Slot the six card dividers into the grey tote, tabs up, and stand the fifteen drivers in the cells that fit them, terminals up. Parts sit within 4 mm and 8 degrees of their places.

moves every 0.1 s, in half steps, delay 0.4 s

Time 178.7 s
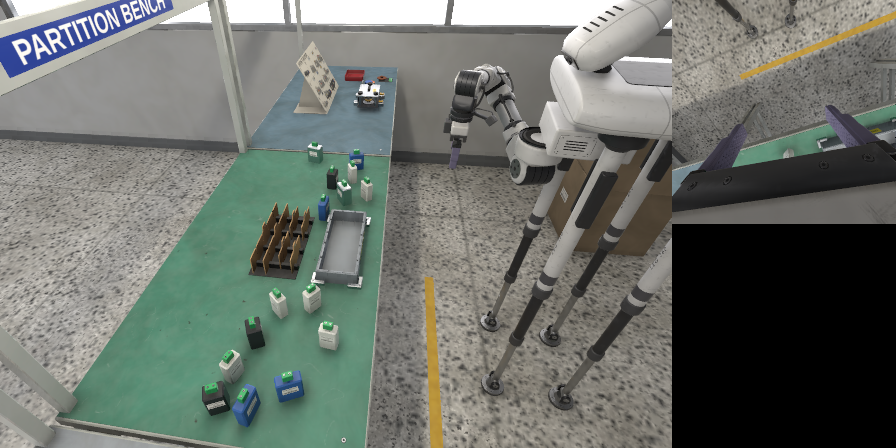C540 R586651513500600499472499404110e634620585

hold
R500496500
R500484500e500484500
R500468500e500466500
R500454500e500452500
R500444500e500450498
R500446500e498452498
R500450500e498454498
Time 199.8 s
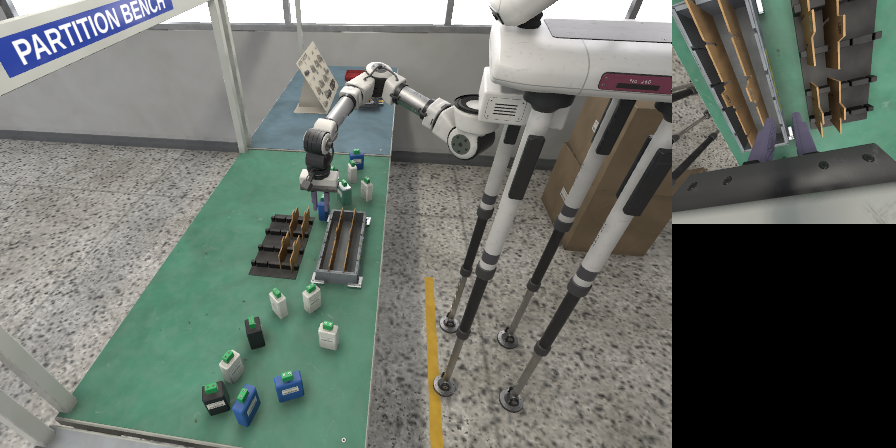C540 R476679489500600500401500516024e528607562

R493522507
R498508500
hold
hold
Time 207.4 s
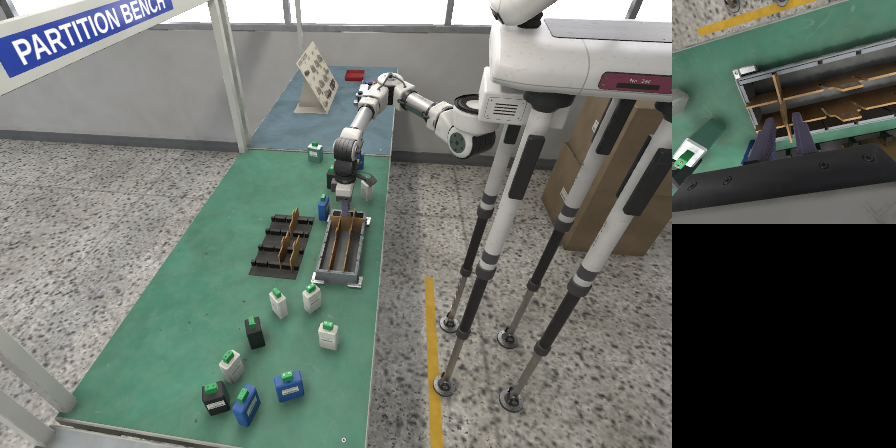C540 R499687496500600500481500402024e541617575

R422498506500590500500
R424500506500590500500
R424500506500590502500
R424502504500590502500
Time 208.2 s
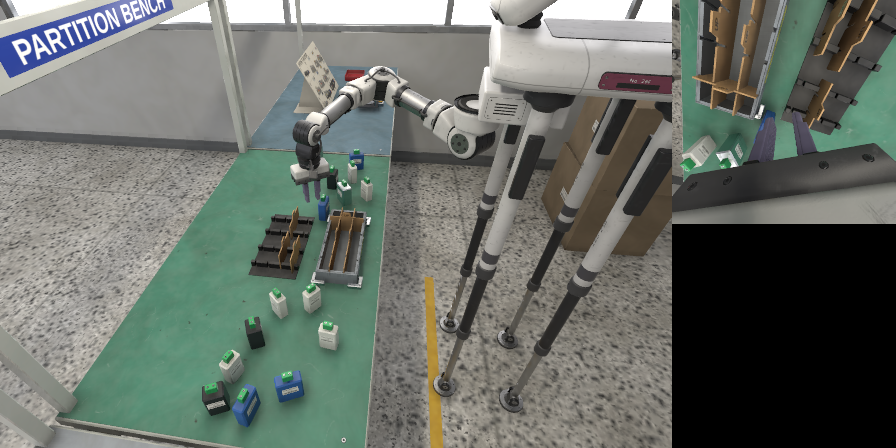C540 R469678498500600500403500475024e530610564

R478530502500512500500
R492516501
hold
R502500500500500502500
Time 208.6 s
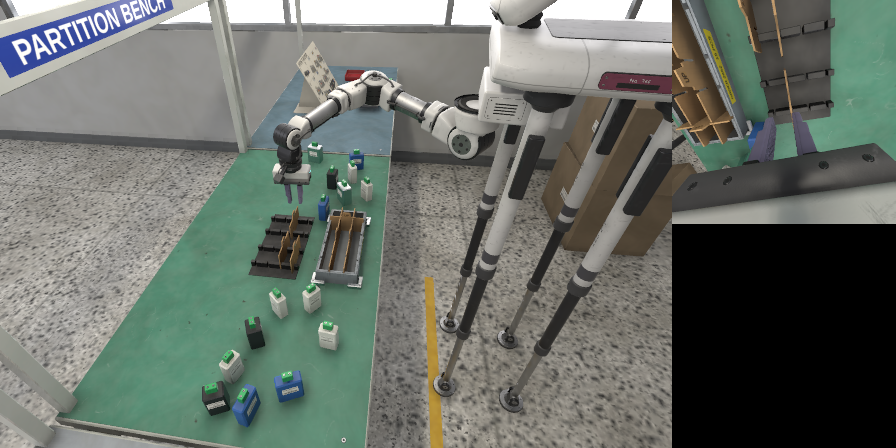C540 R457683499500600500401500515024e524613559

hold
hold
R498512500
R498526498
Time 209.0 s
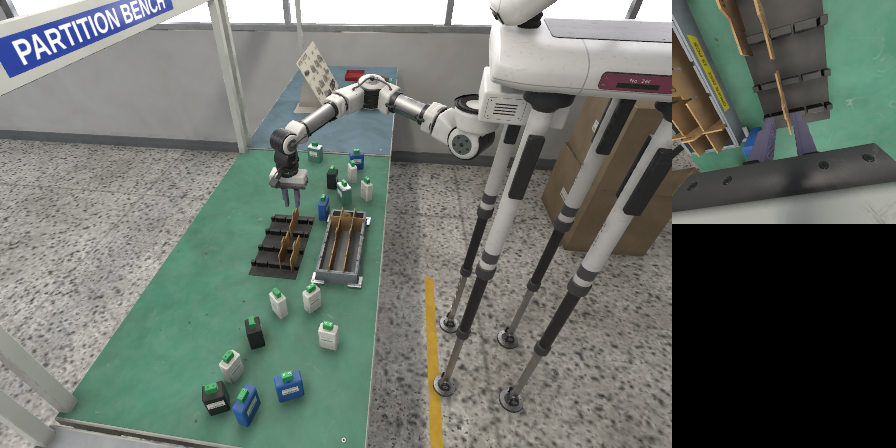C540 R456685499500600500401500517024e523614558

R498544498
R498554500
R500548500
R500536500500500500476
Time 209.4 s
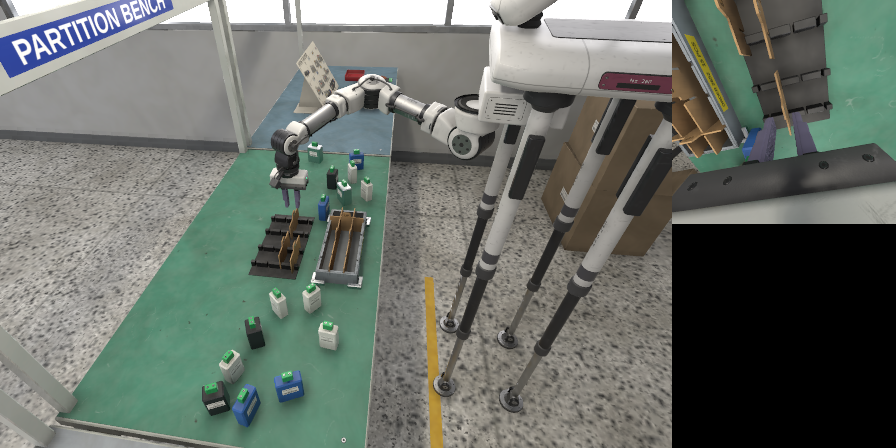C540 R456689499500600500401500517024e523615558

R500516500
R500506500
hold
hold
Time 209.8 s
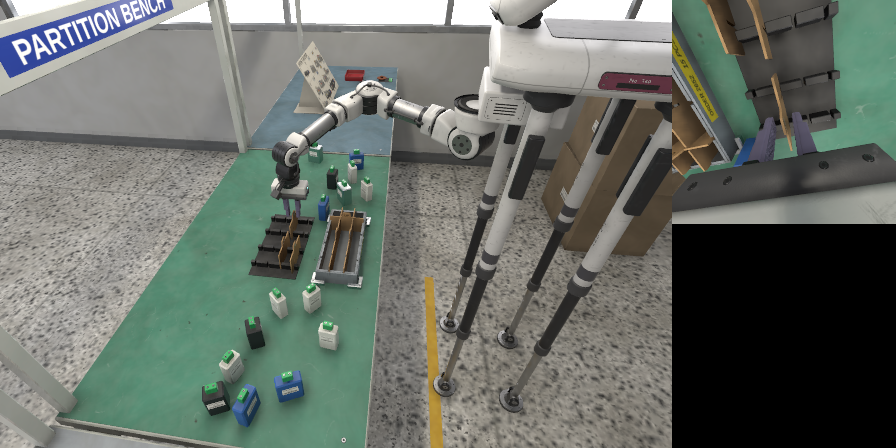C540 R456697499500600500401500517024e522620558

hold
R500496500
R500478500
R500454502
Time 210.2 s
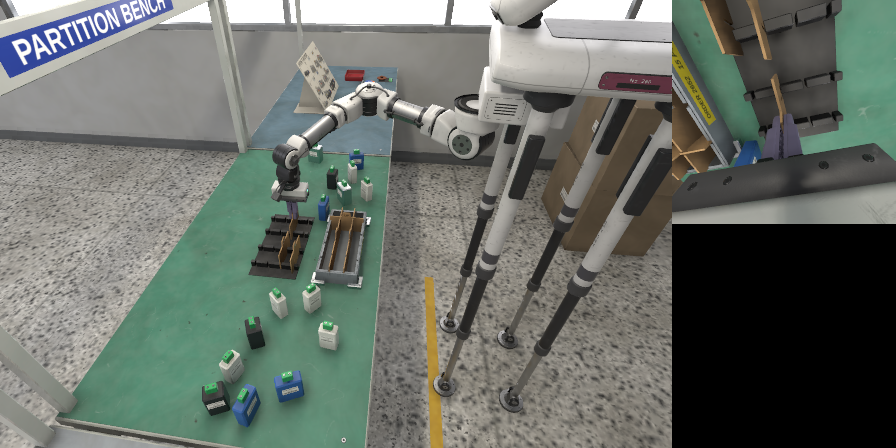C540 R456698499500600500401500517002e522620558

R500426500
R504408500500496500500
R527404487500478502500
R552416476500458502500
R569444468502436502500
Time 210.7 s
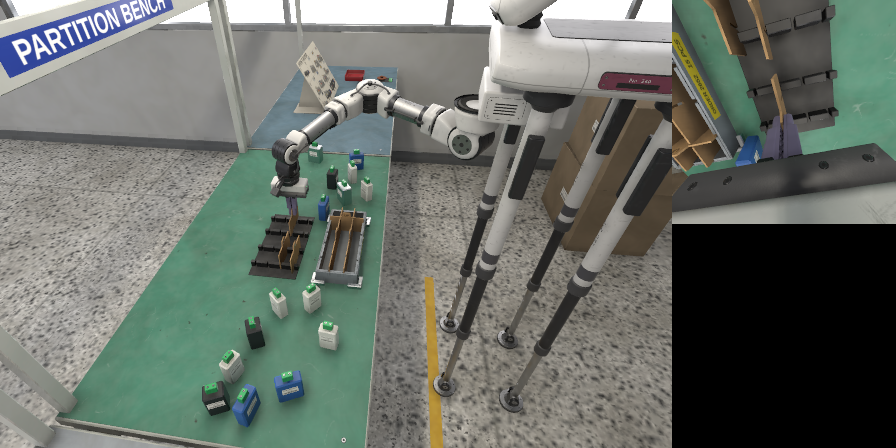C540 R456687499500600500401500517002e523616558

R573472468502422502500
R573494468502416502500
R571500468504414502500
R569500468504414502500
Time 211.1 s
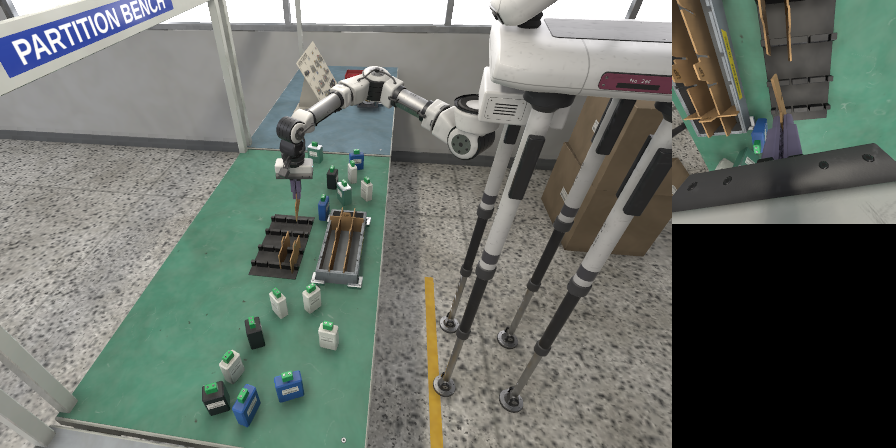C540 R464672495498600500400498490002e528607561

R567500467504416502500
R569502468504416504500
R571504468506420503500
R569514470506430501500
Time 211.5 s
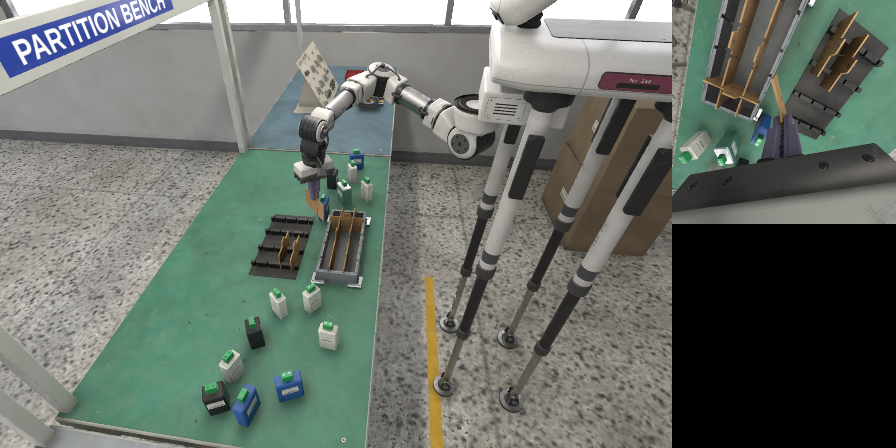C540 R479671489495600501423497436002e531607564

R561526471504444500500
R540538482502466500500
R519540490
R506526497
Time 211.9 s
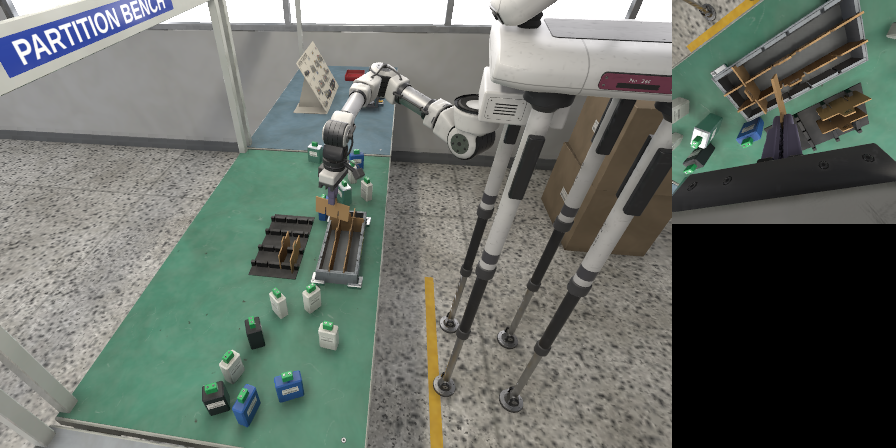C540 R493672482492600501469499405002e531608565

hold
hold
R500512500
R500522500
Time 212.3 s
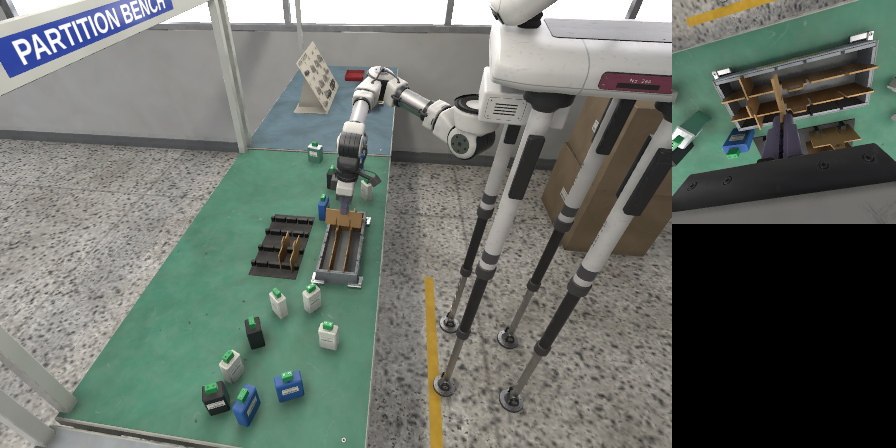C540 R498680480492600501483500401002e530611565

R502528500
R502524500
R500520500
R500514500
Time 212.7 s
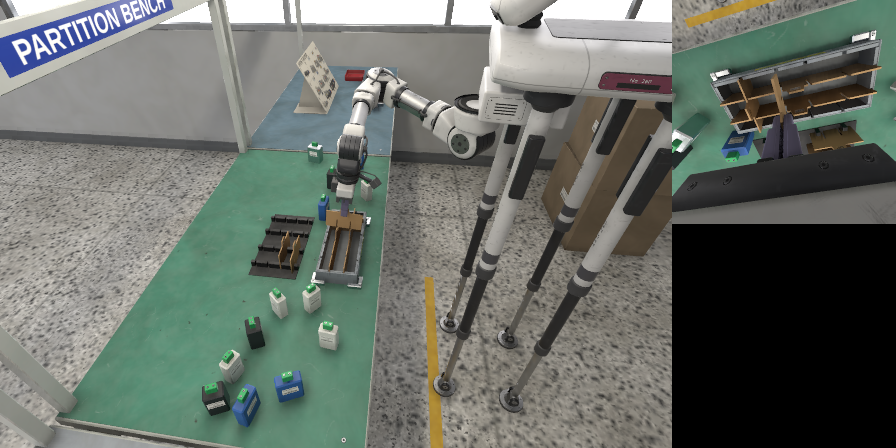C540 R498682480492600501483500401002e530612565

R502510498
R506508497
R504510500500500496500
R498512500499500492500
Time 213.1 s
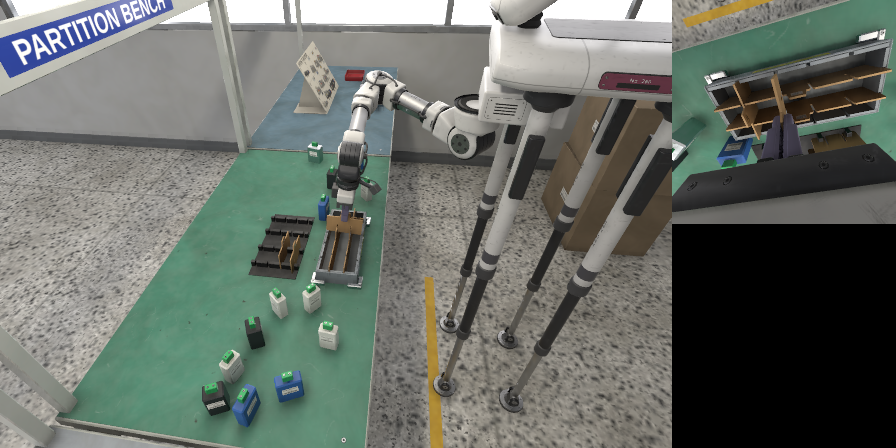C540 R498686480492600501483500401002e529614565

R494516501499500488500
R494522501499500488500
R496532502497500492500
R496538502
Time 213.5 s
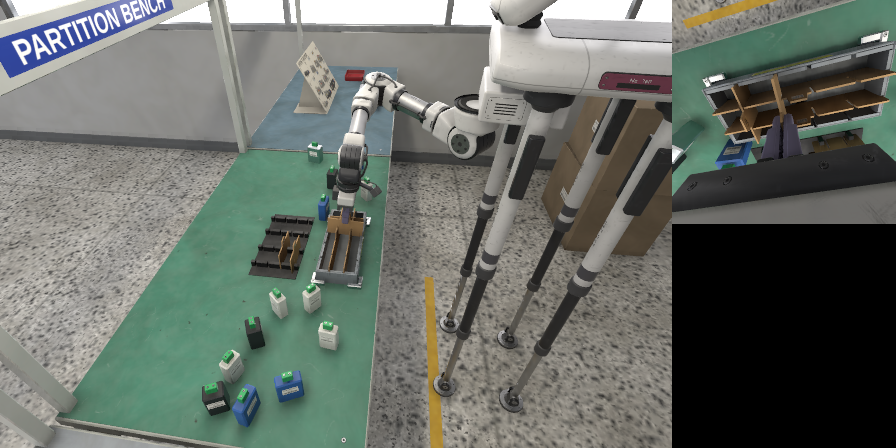C540 R499688480494600501483500401002e529615564

R498536500
R500528498
R500516500
hold
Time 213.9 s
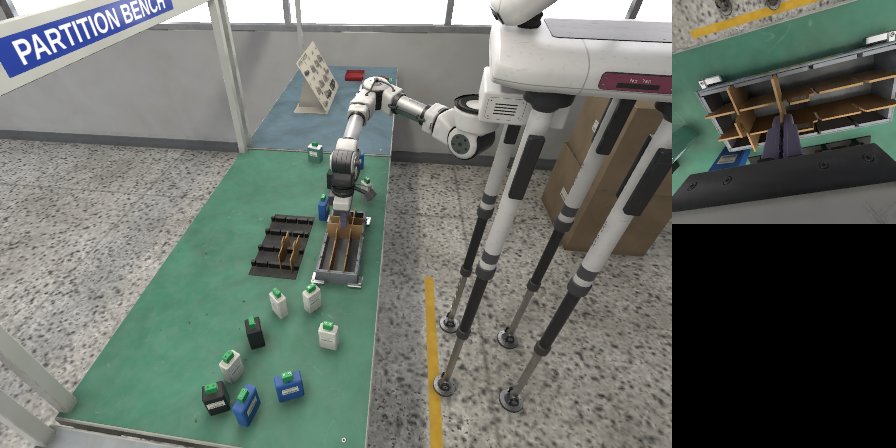C540 R498694480500600500483500401002e528619564

hold
R500502500502500500522
hold
hold
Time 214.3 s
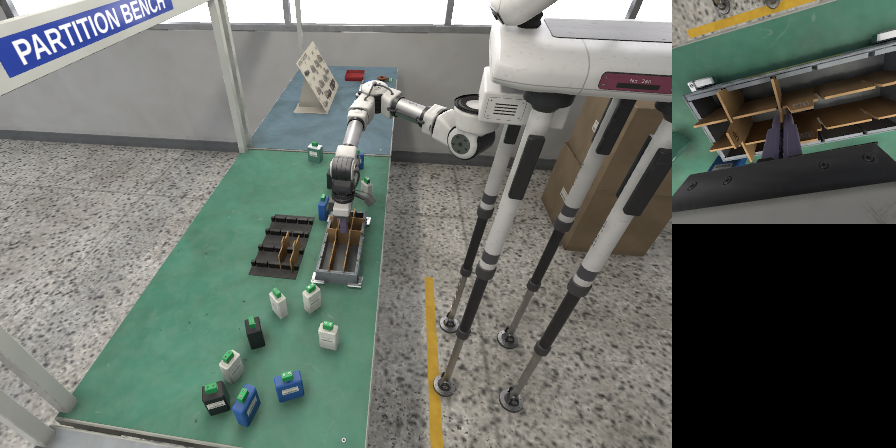C540 R498698480500600499483499401002e527621564

hold
hold
hold
R500498500
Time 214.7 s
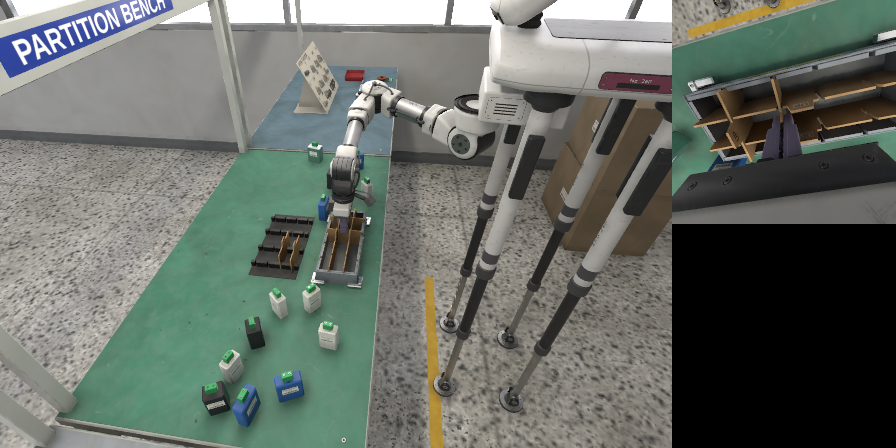C540 R498698480500600500483500401003e527621564

R500480500
R498456500
R492428497500504500500
R481412490500512500500
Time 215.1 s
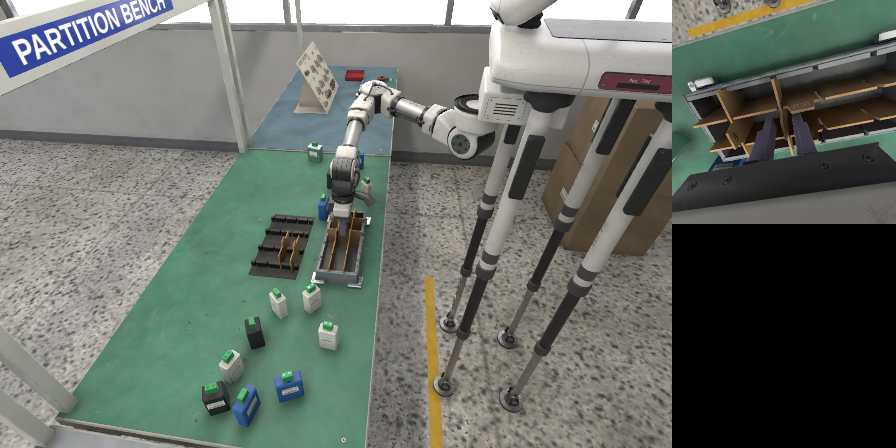C540 R498698480500600500483500401024e527621564

R460424480500538500500
R438452468500568500500
R428480463500586500500
R430492463500590500500
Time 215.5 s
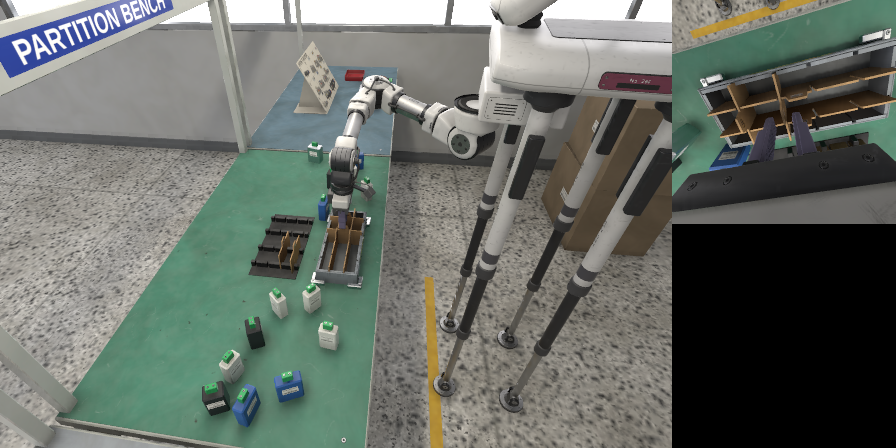C540 R496685479500600500480500402024e528615563

R434498467498590500500
R436500469498590500500
R434502469500588502500
R434504467500588502500
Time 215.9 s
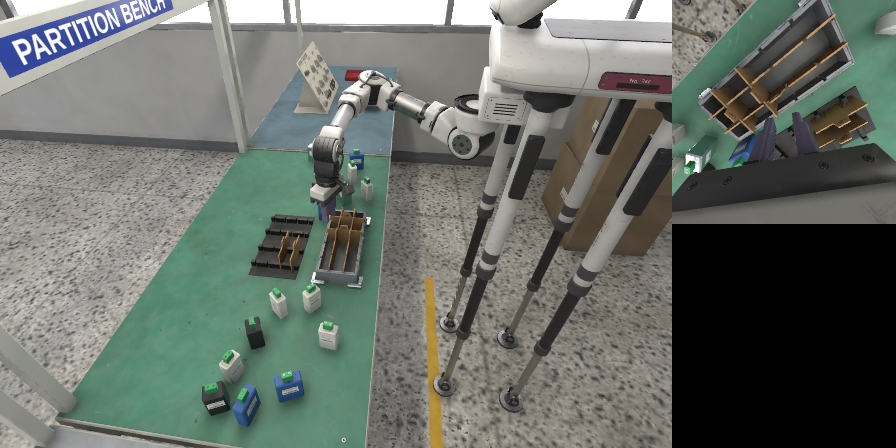C540 R483678472500600500433500426024e521610554

R436510467500580502500
R440518470500570500500
R453528477500548500500
R468534485500526502500
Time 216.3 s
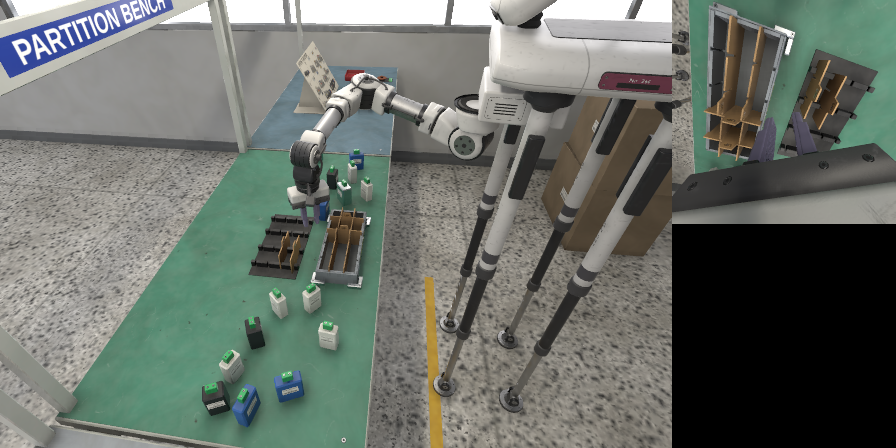C540 R470679466500600500402500479024e515609543

R485526492
hold
R500502500
hold
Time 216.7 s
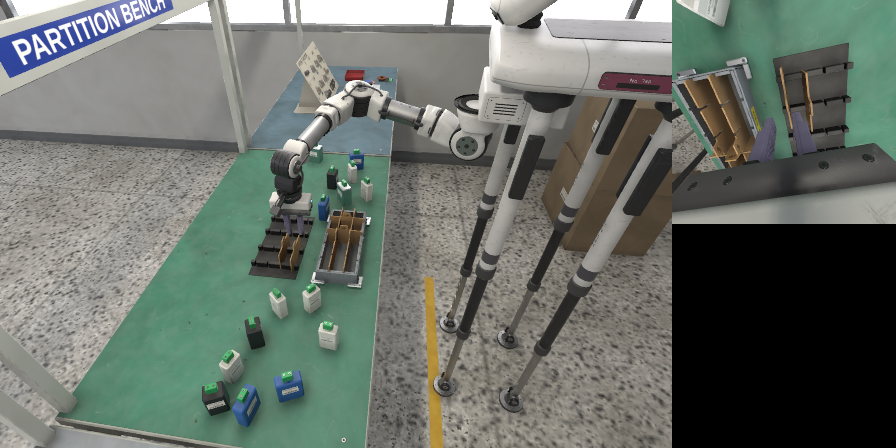C540 R460684461501600500401501516024e510612535

R500500500500500500500
R500504500
R500514500
R500530502
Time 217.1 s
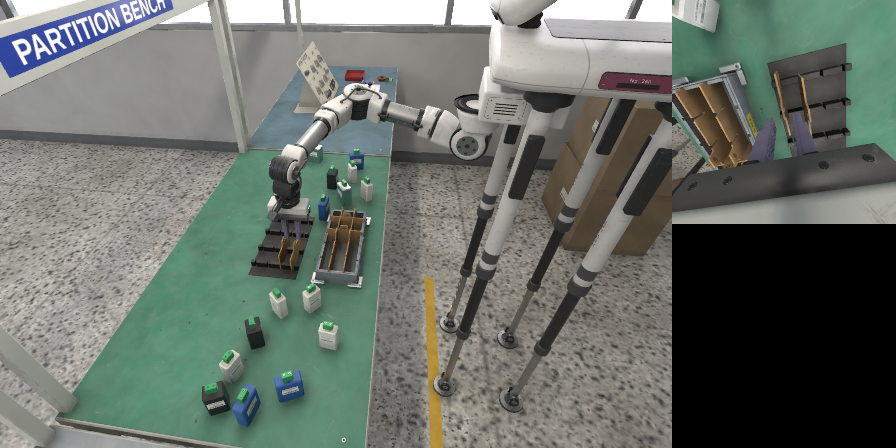C540 R460685460500600500401500516024e510613534

R500548500
R500554500
R500546500
R500530500500500500476
hold
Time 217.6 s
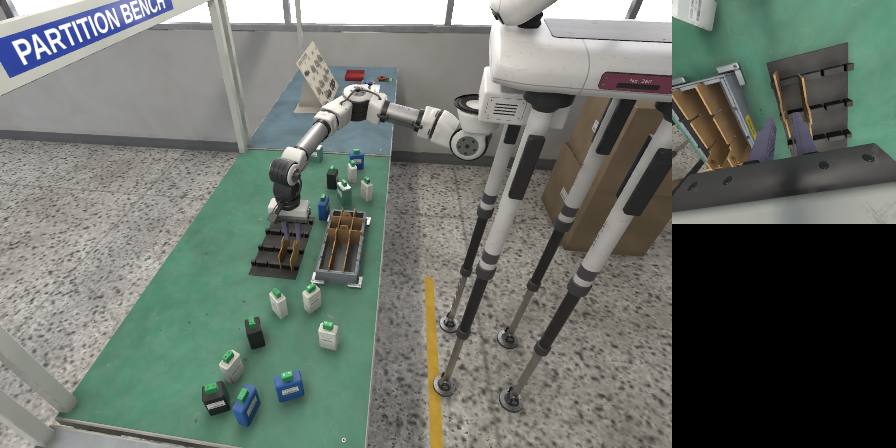C540 R460689461500600500401500516024e509616534

hold
hold
R500500500
hold
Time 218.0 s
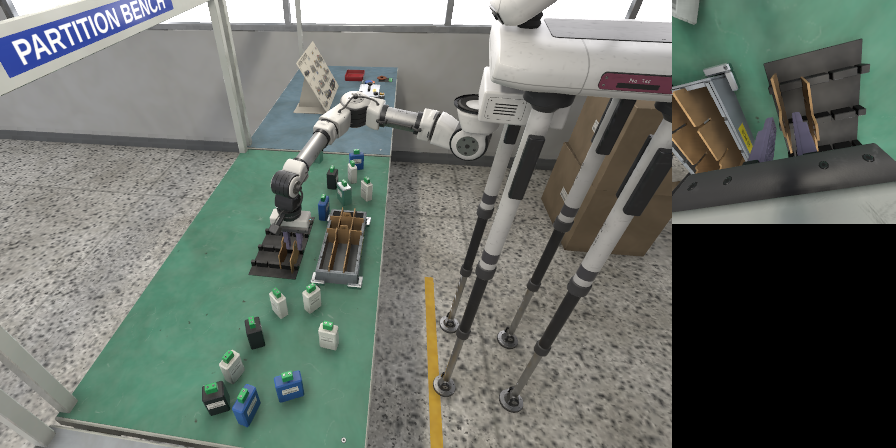C540 R460698461500600501401500516024e509619534

R500492500
R500472500
R500446500
R500420500
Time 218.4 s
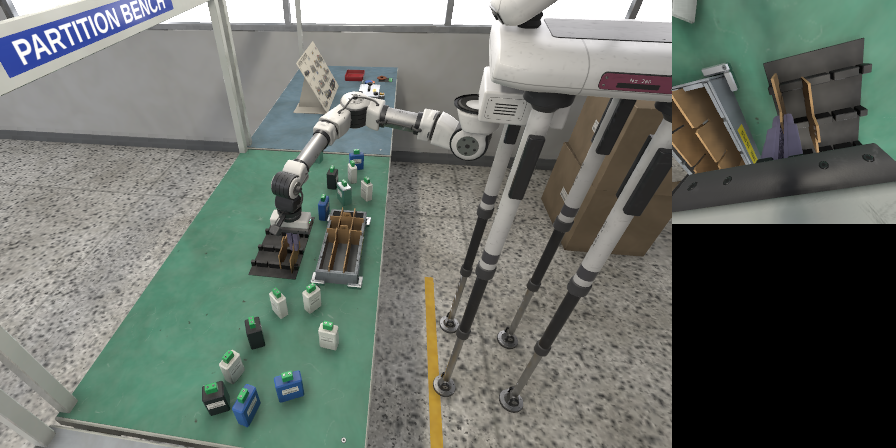C540 R460698461500600500401500516002e509619534

R508406501500492500500
R531408505500474502500
R551426511500452502500
R562454512502432502500
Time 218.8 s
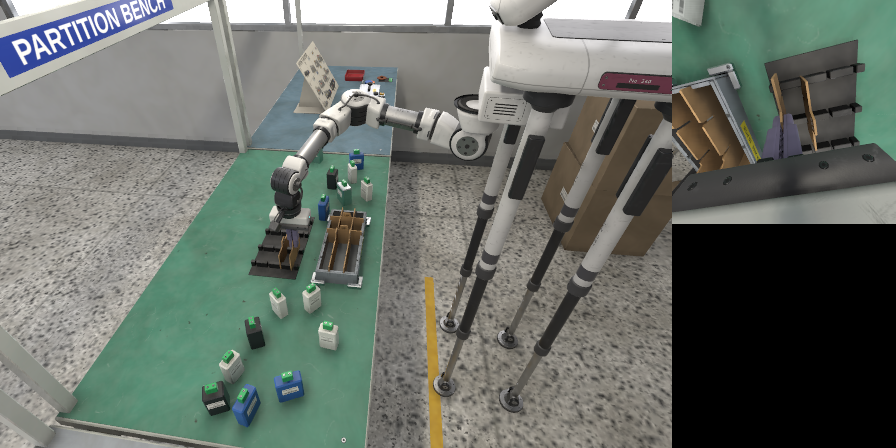C540 R460690461500600500401500516002e510614534

R562478512502420502500
R559492510502414502500
R560498512504414502500
R559500510504414504500
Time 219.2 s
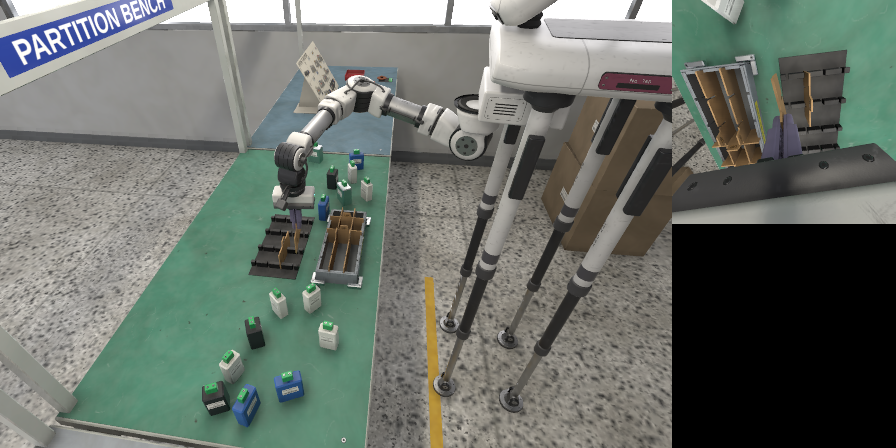C540 R467673462498600500400498493002e514606540

R559500510504416504500
R562500512506418501500
R562506512506422501500
R557518510506432501500
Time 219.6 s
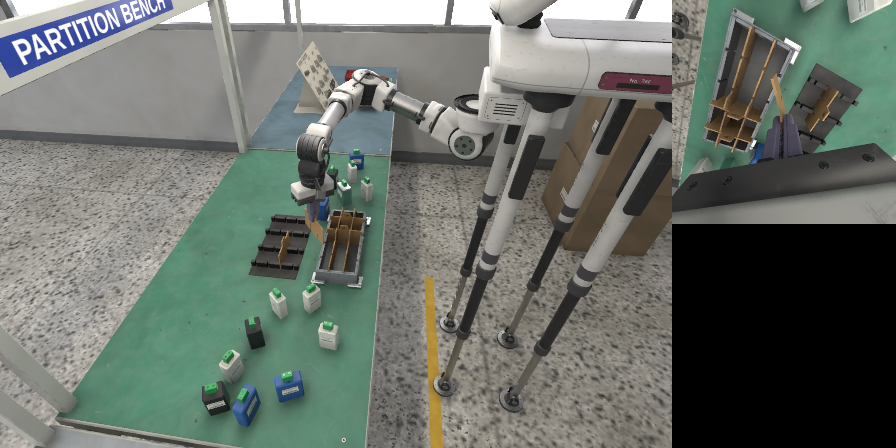C540 R479672464496600501421497438002e518606547

R545532507504450502500
R529540505502474500500
R514536502
R504520502
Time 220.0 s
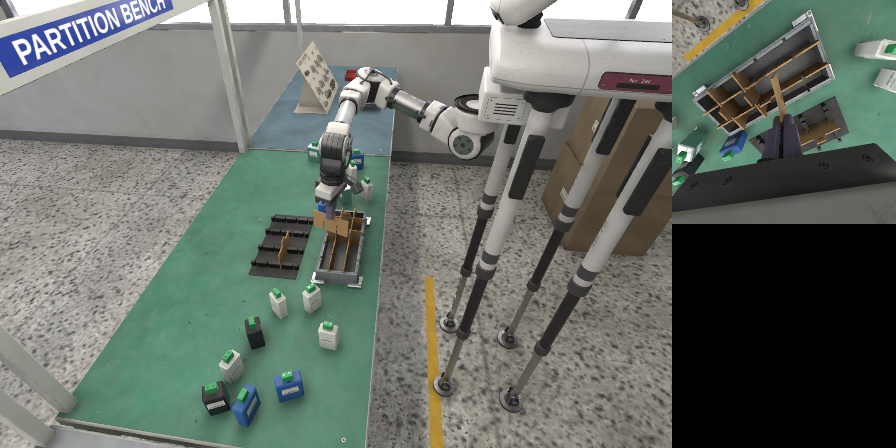C540 R491672466492600501467498406002e521607553

R500508500500500500500
hold
hold
R500510498
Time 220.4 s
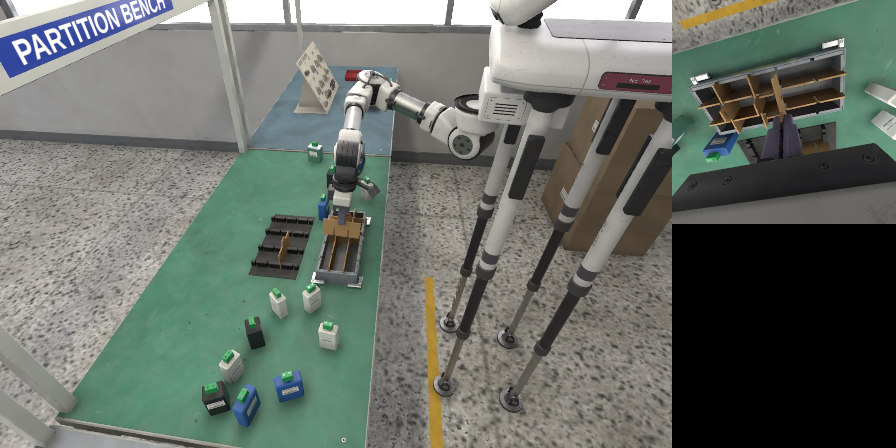C540 R496679467492600501483500401002e521610554

R502520498
R502526498
R500524500
R500520500
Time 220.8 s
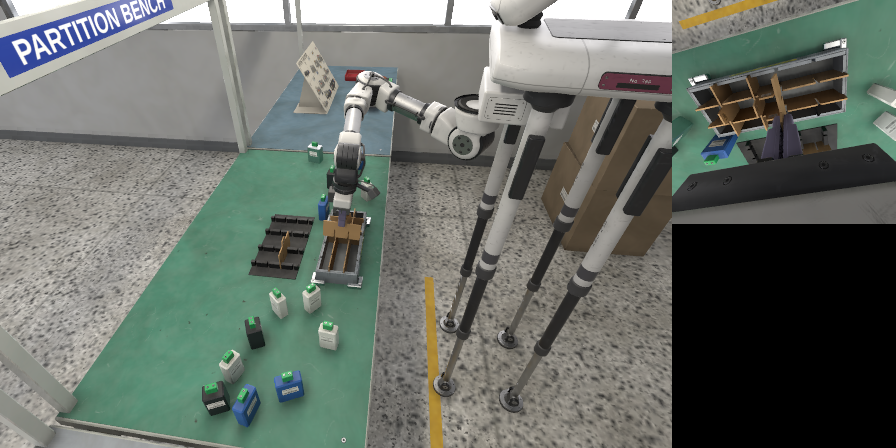C540 R496680467492600501483500401002e521611554

R500514500
R504510500
R504508500
R502510500500500496500
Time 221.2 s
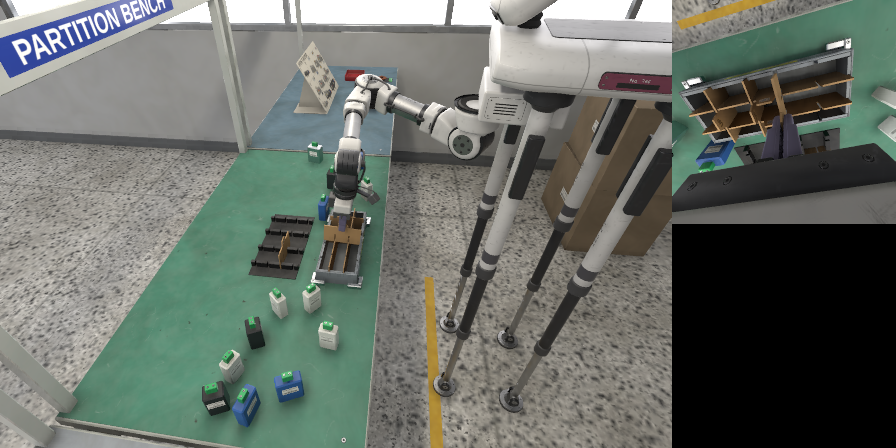C540 R496685467492600501483500401002e520613554

R498512500499500492500
R494516501499500488500
R494522501497500488500
R496532500
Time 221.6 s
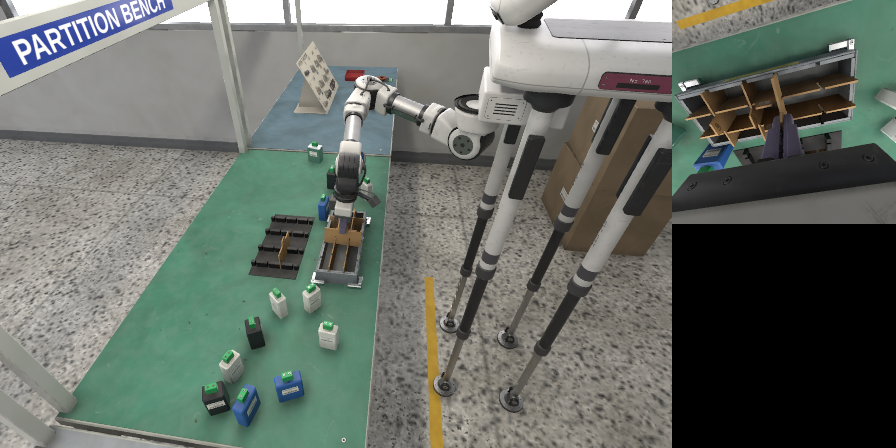C540 R497687467493600501483500401002e520614554

R498538500
R498536500500500500500e496526498
R500528500
R500516500
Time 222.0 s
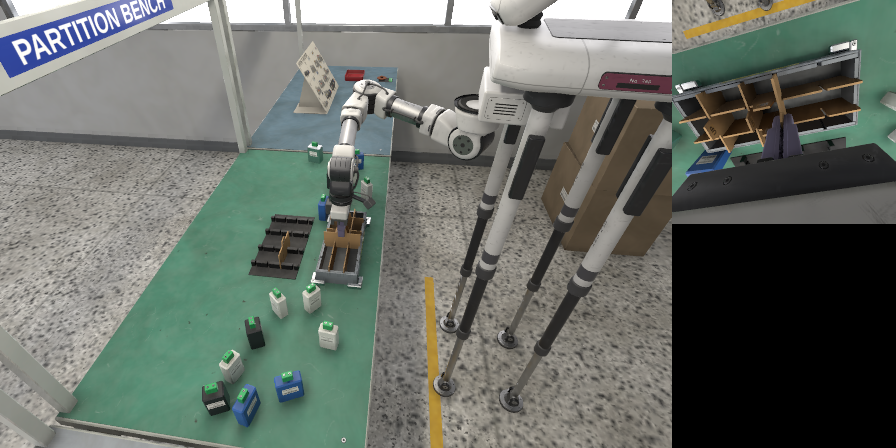C540 R496692467500600500483500401002e519618554

hold
hold
R500502500500500500522
hold
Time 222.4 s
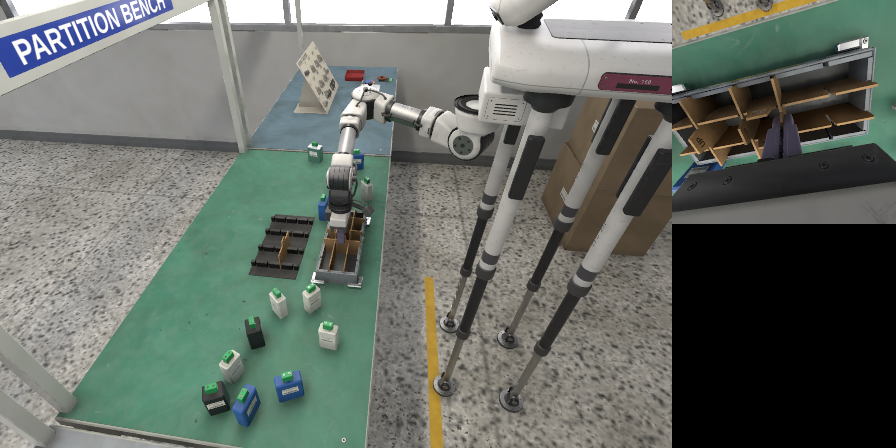C540 R496698467500600500483500401002e518622553

hold
hold
hold
hold
R500496500
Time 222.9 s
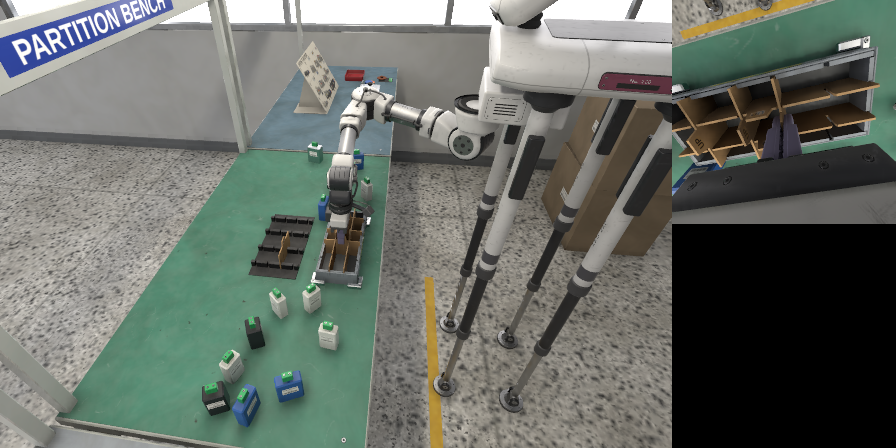C540 R496698467500600500483500401022e518622553

R500476500
R498450500
R488424499500506500500
R474412497500516500500
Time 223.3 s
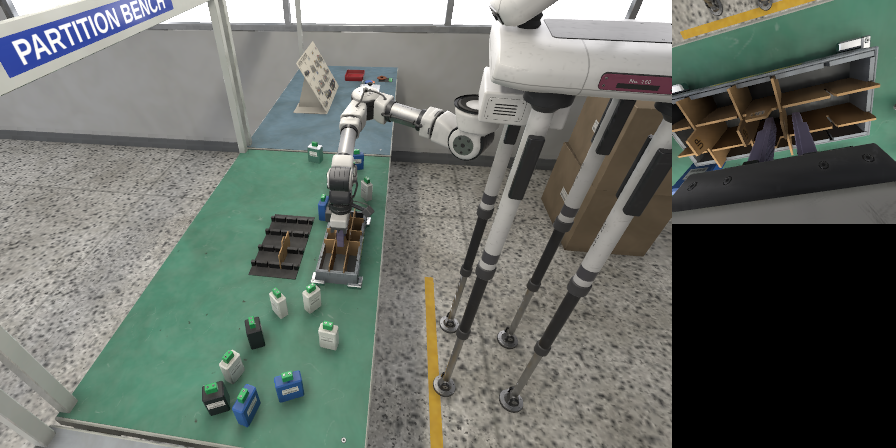C540 R496698467500600500483500401024e518622553

R445428496502544500500
R423458492500572500500
R412484489500588500500
R417494491500590500500
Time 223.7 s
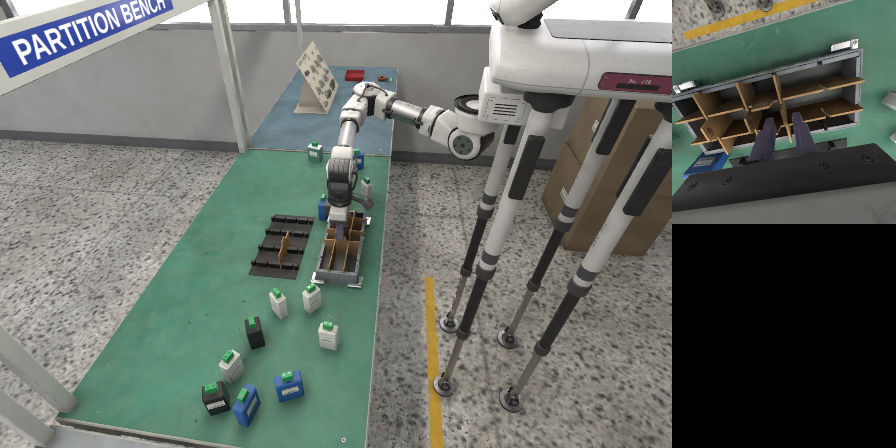C540 R494687467500600499481499402024e520615553

R421498492500590500500
R423500492500590500500
R421504490500588502500
R421504490500586502500
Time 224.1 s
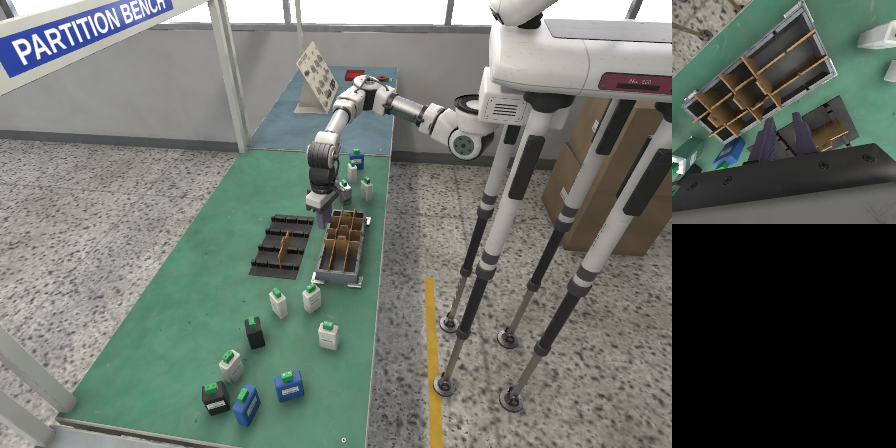C540 R477678465500600500431500428024e516612546

R423510492500578502500
R429520494500566502500
R447532494500542502500
R467536495500522502500
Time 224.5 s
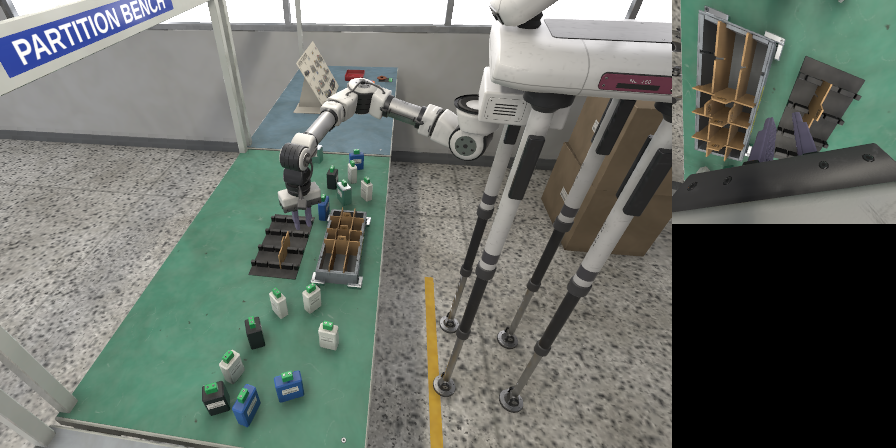C540 R461679463501600500402501482024e512611538

R486524498
R496510500
hold
hold
